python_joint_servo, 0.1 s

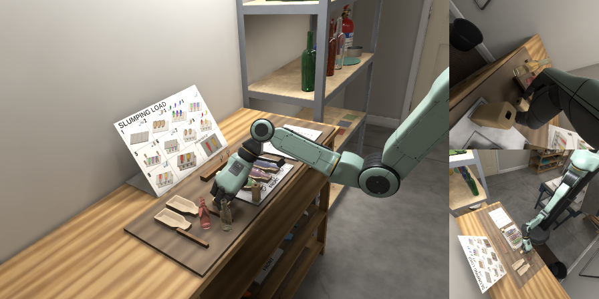R joints -2 19 91 33 -83 -87, 670 118 34, 41 -4 -91, 9 100 0, 20, tips 19 29 148, 20 84 150, 8 52 90, -13 48 80. Torso joints 672. Base. Camera 219 786 697, 47 -72 -50, -86 -49 -10
arm.servo_j([-0.040, 0.337, 1.591, 0.578, -1.449, -1.510])
arm.gripper.move(0.020)
arm.move_thumb(0.019, 0.029, 0.148)
arm.move_index(0.020, 0.084, 0.150)
arm.move_middle(0.008, 0.052, 0.090)
arm.move_ring(-0.013, 0.048, 0.080)
torso.move(0.672)
base.move(0.000, 0.000, 0.000)

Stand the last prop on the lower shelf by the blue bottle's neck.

arm.gripper.move(0.016)
arm.move_thumb(0.019, 0.032, 0.149)
arm.move_index(0.020, 0.079, 0.150)
arm.move_middle(0.007, 0.052, 0.090)
